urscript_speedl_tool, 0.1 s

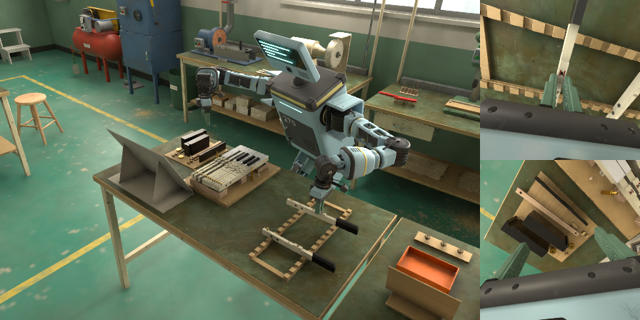R -169 809 1816, 0 100 0, 24 0 -97, 110. L 337 943 1222, 0 100 0, -61 0 -79, 12. Base. Camera 1032, 1 50 86, 100 -1 0

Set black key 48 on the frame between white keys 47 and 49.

speedl(in_tool([0.000, 0.000, 0.000, 0.00, 0.00, 0.00]), a=5) # right
rq_move(0) # right
speedl(in_tool([-0.244, -0.026, -0.191, -0.02, 0.00, -0.70]), a=5) # left
rq_move(255) # left
set_base([0.000, 0.000, 0.00])
